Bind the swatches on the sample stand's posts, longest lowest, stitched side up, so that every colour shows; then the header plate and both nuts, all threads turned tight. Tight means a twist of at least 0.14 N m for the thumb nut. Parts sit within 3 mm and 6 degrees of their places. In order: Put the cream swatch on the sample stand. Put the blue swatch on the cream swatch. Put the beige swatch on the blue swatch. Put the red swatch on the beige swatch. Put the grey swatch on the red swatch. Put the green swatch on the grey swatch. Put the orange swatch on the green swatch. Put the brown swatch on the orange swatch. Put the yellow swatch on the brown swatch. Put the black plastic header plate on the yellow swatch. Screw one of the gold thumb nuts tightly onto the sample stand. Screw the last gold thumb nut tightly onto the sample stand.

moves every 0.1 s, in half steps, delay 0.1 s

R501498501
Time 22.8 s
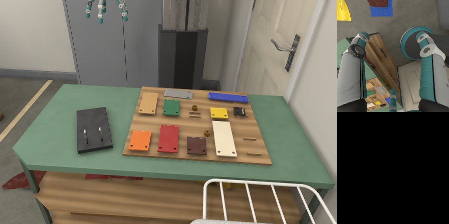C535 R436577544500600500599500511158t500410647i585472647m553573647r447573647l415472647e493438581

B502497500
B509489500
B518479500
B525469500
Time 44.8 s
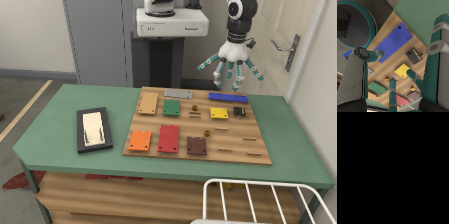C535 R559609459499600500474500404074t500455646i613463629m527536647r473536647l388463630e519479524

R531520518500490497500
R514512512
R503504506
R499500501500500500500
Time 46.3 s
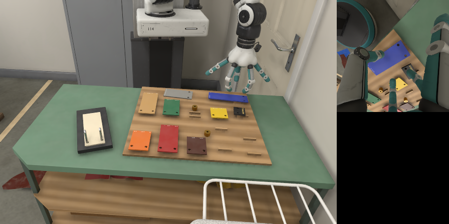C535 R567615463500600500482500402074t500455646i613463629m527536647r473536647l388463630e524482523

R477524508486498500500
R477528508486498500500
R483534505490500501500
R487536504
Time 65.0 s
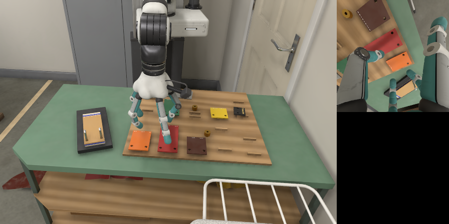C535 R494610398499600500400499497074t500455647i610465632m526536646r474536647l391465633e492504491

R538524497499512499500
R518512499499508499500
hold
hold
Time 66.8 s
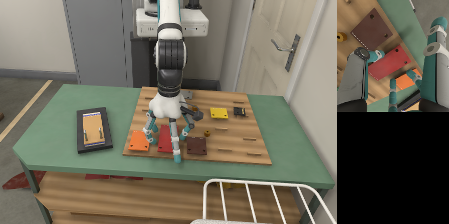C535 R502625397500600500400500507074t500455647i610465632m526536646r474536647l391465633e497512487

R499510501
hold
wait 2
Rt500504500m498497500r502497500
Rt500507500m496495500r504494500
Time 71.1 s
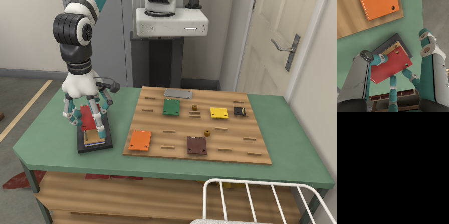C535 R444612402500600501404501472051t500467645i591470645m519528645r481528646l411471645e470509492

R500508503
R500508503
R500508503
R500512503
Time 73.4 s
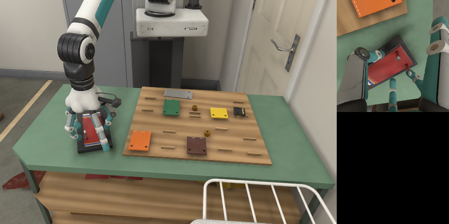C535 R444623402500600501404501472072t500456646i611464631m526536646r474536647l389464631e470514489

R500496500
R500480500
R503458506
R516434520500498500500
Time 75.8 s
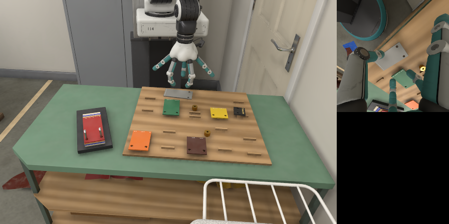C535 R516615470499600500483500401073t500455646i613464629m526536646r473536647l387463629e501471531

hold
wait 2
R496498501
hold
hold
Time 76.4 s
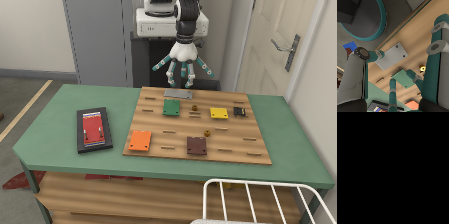C535 R516615470500600500483500402073t500455646i613464629m526536646r473536647l387463629e501472530

R497498503
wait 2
R499514501
R499532499
R499548499
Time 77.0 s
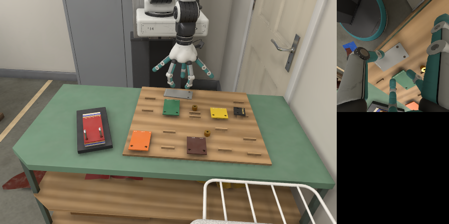C535 R515617470500600500482500402073t500455646i613464629m526536646r473536647l387463629e501472529

R499556499
R499544499499498499500
R499526501
R497510503
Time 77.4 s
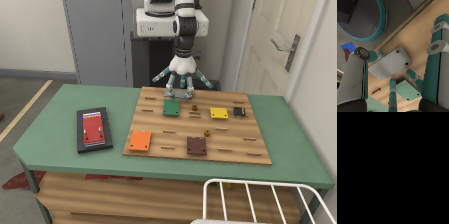C535 R516628469500600500483500401073t500455646i613464629m526536646r473536647l387463629e503477520

R497502503
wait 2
Rt500503500m498497500r502497500
Rt500507500m496495500r504495500
Rt500509500m495492500r506492500
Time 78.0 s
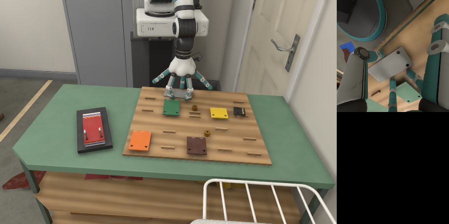C535 R516629470500600500483500401072t500456646i613464629m526536646r474536647l387463629e503478519

Rt500510500m494491500r507491500
Rt500511500m493491500r507491500
R499500501t500501500m499499500r501499500
Rt500502498i499500501m499498498r501498498l502501501
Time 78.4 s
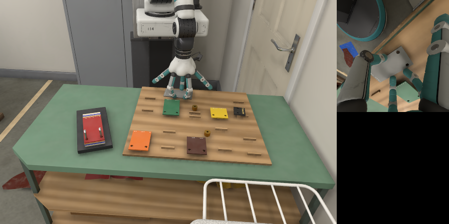C535 R516628469500600500483500401051t500467647i613464629m520528647r480528647l387463629e503478519

Rt500505497i496501504m498496497r503496497l505502504
R499490501i494502505m497495498r503495498l506502505
R499470501t500506498i493502506m497495498r503494498l506502505
R492442497500504500500i494502505l506502505
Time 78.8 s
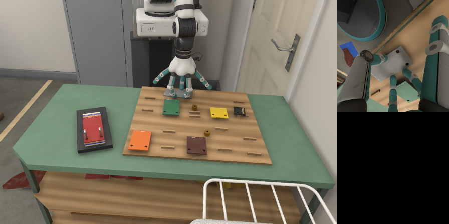C535 R516628469500600500483500401050t500467646i609465633m519527646r481528646l391465632e503477520

R479410484500508500500i494502505r502495498l506502505
R458404465500516500500i494502505l506502504
R436422442500528500500l506502504
R420452424501536501500l507502504
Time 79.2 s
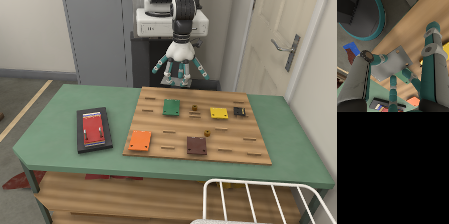C535 R511611465500600499477500403049t500467646i602467638m518527646r482527646l398467638e499471531

R410480417501542501500l507502504
R407496414500544500500l507502504
R407498414500546500500l506502503
R407498414500546500500
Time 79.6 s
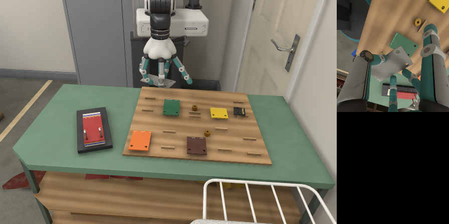C535 R492605447501600500448501414049t500467646i600468640m518527646r482527646l406470643e492474523

R407498414499546501500
R409500416499544501500
R409500416499542501500
R409502416499540501500
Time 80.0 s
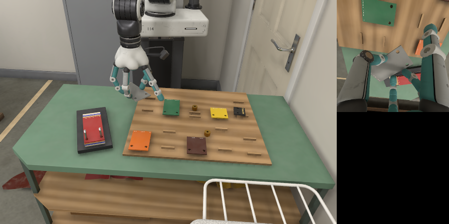C535 R471605428501600501422501438049t500467646i600468640m518527646r482527646l410471645e484484510

R412506416499536501500
R418512423499532501500
R432518438499526501500
R452518455499516501500
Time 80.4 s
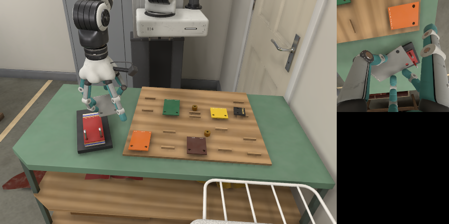C535 R452606410501600501407501463049t500467646i600468640m518527646r482527646l410471645e474498498

R471514472499510501500
R485508487
hold
hold
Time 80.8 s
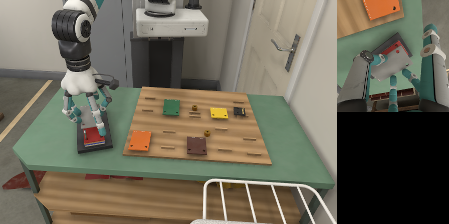C535 R444610402501600501404501471049t500467646i600468640m518527646r482527646l410471645e470508492

hold
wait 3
R501498501
hold
hold
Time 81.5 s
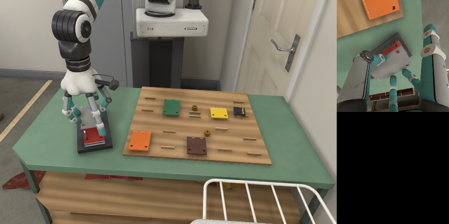C535 R444610402500600500404500471049t500467646i600468640m518527646r482527646l410471645e470508492

hold
R501504501500502500500
R501510501
R501512501
R500508503
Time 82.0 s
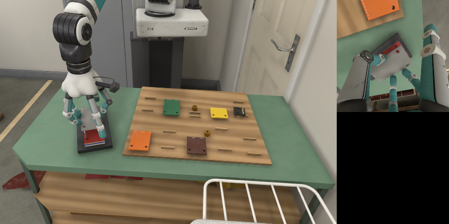C535 R444612402500600501404501472049t500467646i600468640m518527646r482527646l410471645e470508492

R500508503
R500508503
R500510503
R500512503
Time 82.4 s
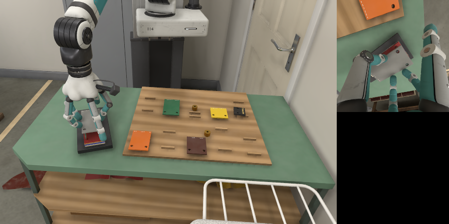C535 R444614402500600501404501472049t500467646i600468640m518527646r482527646l410471645e470509491

R500518503
R501524501
R501526501
R500522503
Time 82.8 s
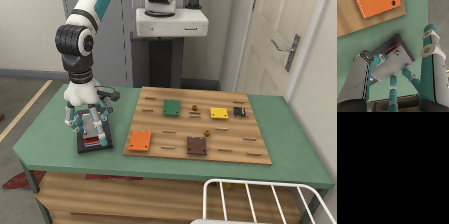C535 R444619402500600501404501472049t500467646i600468640m518527646r482527646l410471645e470512490

R500512503
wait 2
R500498503
Rt500502498i503499498m501499499r500499499l495498497
Rt500494500i509497493m505505500r495505500l487496492
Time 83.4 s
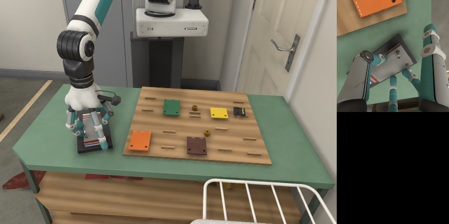C535 R444622402500600501404501472049t500467646i600468640m518527646r482527646l410471645e470513490

Rt500489501m508509501r492509501l482494489
Rt500489501l484495489
Ri504499496l489496491
Ri504499496
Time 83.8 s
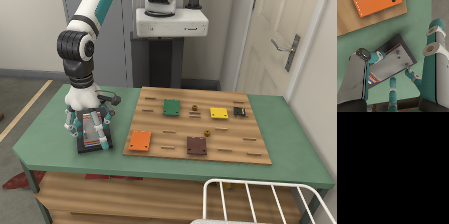C535 R444622402500600501404501472068t500457646i608465634m524534646r476534646l392465634e470513490

Rm501501500
R501494501i505498495
R501478501
R504460504l496499496
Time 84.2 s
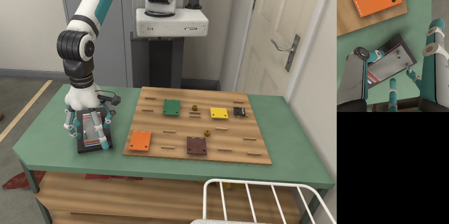C535 R444622402500600501404501472073t500455646i608465634m526536646r474536647l391464632e470513490

R524440519501498501500
R547430535i502499498
R575446553500500500500
R595472567500504500500
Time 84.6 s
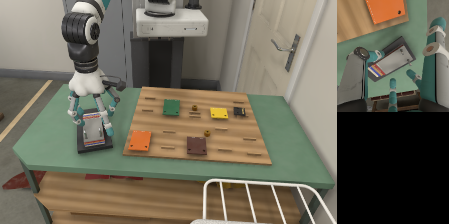C535 R449610406500600501404500471073t500455646i609464633m526536646r474536647l390464632e473503495

R602488572500510500500i504499496
R602496572501518499500
R602498572501526499500i503500498
R602500572500528500500
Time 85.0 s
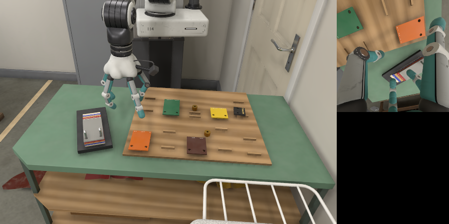C535 R471606421500600500402500479073t500455646i608465633m526536646r474536647l390464632e484488505

R602508572500526500500i504499496
R596518569500524497500
R578526558500518497500
R558530544501514499500
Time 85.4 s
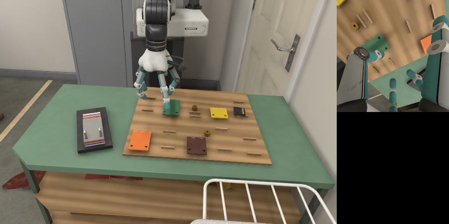C535 R494609436499600500400499499073t500455646i612464630m526536646r474536647l390464632e493480514

R539524529501510499500
R521516516
R508508509499502499500
hold
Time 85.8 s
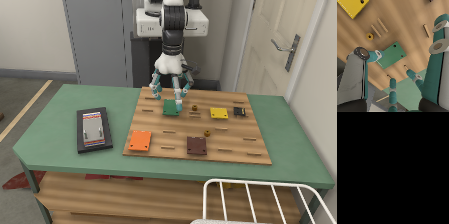C535 R504614442500600500400500507073t500455646i613464629m526536646r474536647l390464632e497480515

hold
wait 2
R497498503
R496498501
R496498501
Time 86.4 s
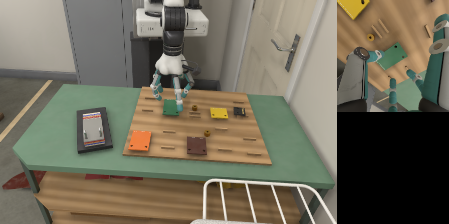C535 R505615443500600500400500507073t500455646i613464629m526536646r474536647l390464632e497480515

hold
hold
R500512503
R501528504
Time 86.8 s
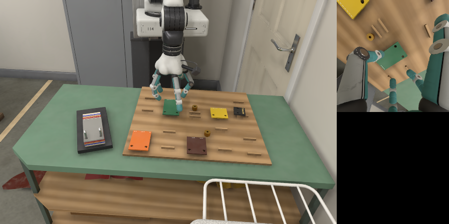C535 R504615443500600500400500507073t500455646i613464629m526536646r474536647l390464632e497480515

R501542504500498500500
R501548504
R500538503
R499522501
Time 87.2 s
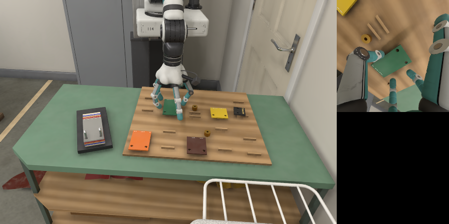C535 R505625443500600500400500507073t500455646i613464629m526536646r474536647l390464632e498484510

R497510503
hold
R499498501
hold
Rt500501500m499499500r501498500l497499497
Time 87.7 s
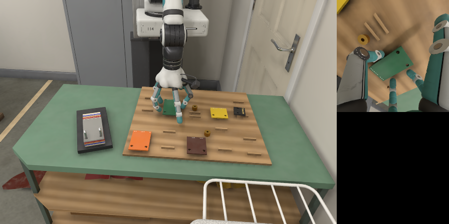C535 R505627443500600500400500507073t500455646i613464629m526536646r474536647l390464632e498485508

Rt500504500m497496500r503496500
Rt500508500m495493500r505493500
Rt500510500m494491500r506491500
Rt500511500m494491500r507491500
Rt500502500m493491500r501499500
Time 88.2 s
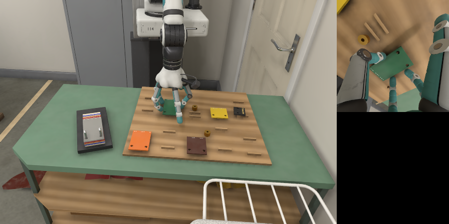C535 R505627443500600500400500507059t500462646i613464629m522530647r478530647l390464632e498485508

Rt500502499i499500501m499499499r502498498
Rt500503498i496501504m499498497r502496497l500500499
R500498503t500504498i494502505m499498497r503496498l503501502
R497480503t500508498i494502505m497494498r504494498l504502504
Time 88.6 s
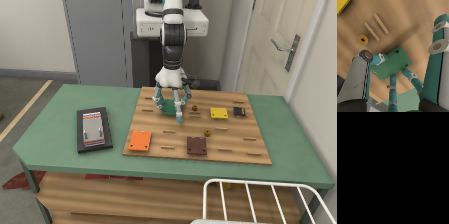C535 R505627443500600500400500507050t500466646i612464630m519527646r481526646l391464633e498485508

R494456500i494502505m496494498r504493498l504501503
R480426488500502500500i494502505l503501502
R460408475500504500500i494502504l503501502
R432420457t500509497i494502504l505502503
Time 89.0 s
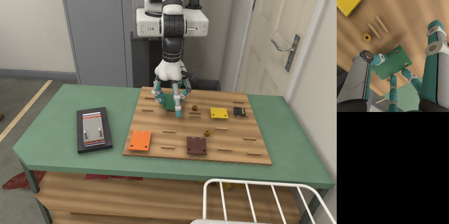C535 R503617442500600500400500507048t500466646i604466637m517526645r483526646l398467638e497481513

R410446440i493502504l505502503
R398474431503494500500i493502504l505502503
R394492430500484500500i493502504l506502503
R393498428499476501500i494502503
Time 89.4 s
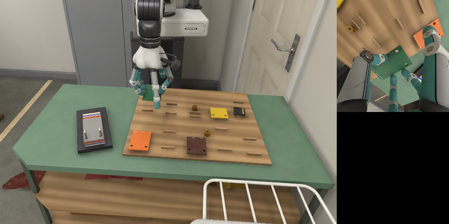C535 R485605430500600500400500506048t500466646i596469642m517526645r483526646l403469641e489482512

R394498430499472501500l505501502
R396504431500472500500i497501501l504501502
R397508432500474500500
R411516441499478501500
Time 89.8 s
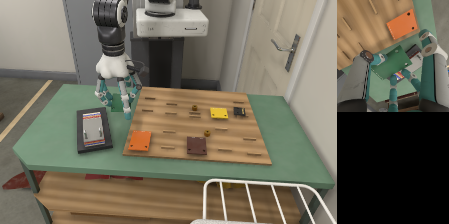C535 R461605414501600501401501486048t500466646i590471645m517526645r483526646l409470644e479493501

R430520456499484501500
R454516472499488501500
R474510484
R489504494499498501500
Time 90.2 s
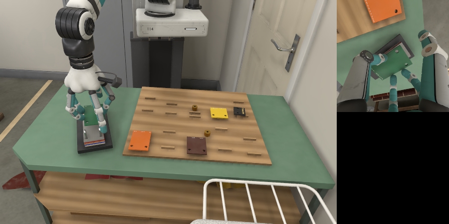C535 R445609404501600501404501473048t500466646i589471645m517526645r483526646l410471645e471506493

hold
R501498501
R501498501497500500500
hold
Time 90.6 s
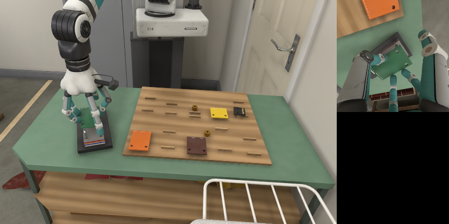C535 R443610402500600500404500472048t500466646i589471645m517526645r483526646l410471645e470508492

R500498503500500500500
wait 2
R501498501
hold
R501498501
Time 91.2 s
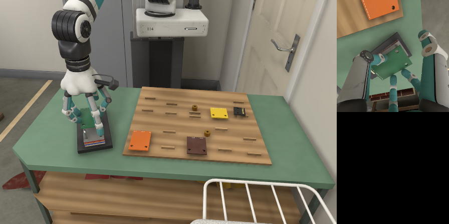C535 R444610402500600500404500472048t500466646i589471645m517526645r483526646l410471645e470508492

R503498503
hold
hold
hold
R499504499
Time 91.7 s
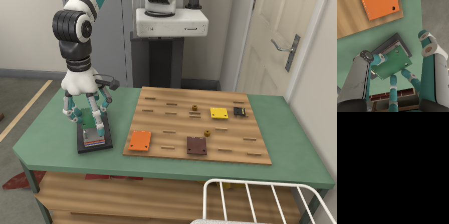C535 R444610402500600500404500472048t500466646i589471645m517526645r483526646l410471645e470507493

R499512499499498499500
R500514500
R499508501
R499506501
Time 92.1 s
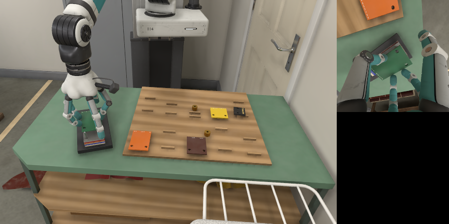C535 R444613402501600500404501471048t500466646i589471645m517526645r483526646l410471645e470509492

R500508503
R500510503
R501512501
R501516501
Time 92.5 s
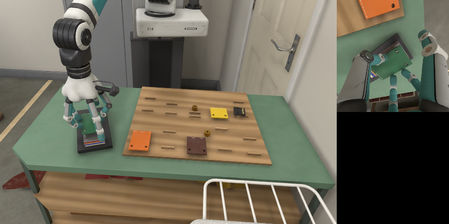C535 R444615402501600500404501471048t500466646i589471645m517526645r483526646l410471645e470510491

R500518503
R500520503
R500520503
R500512503
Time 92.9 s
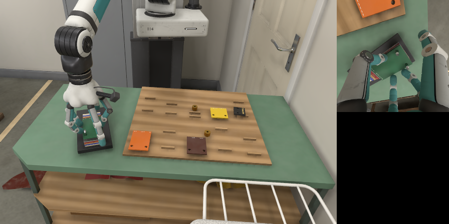C535 R444620402501600500404501471048t500466646i589471645m517526645r483526646l410471645e469512490

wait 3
R501498501
Rt500507497i502499499m499496499r501495498l498500499
Rt500500499i510497495m504502500r497502500l489497494
Rt500492500i519494488m508508501r492508501l483495489
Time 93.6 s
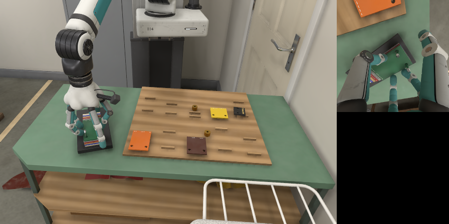C535 R444621402501600500404501471048t500466646i590471644m517526645r483526646l409471644e469513490

Rt500489500m509510501r491510501l481494486
Ri512496491m507508501r493509501l486495489
Rt500496500i508497494
hold
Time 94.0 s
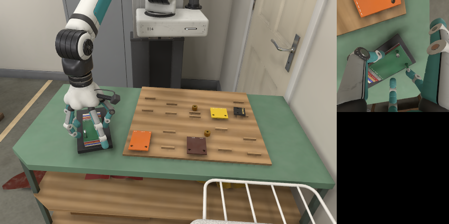C535 R444621402501600500404501471071t500456646i609465632m526535646r475535647l389464631e469513490

Ri502499498
R499490501
R499474501i502500498
R511454500i503499497
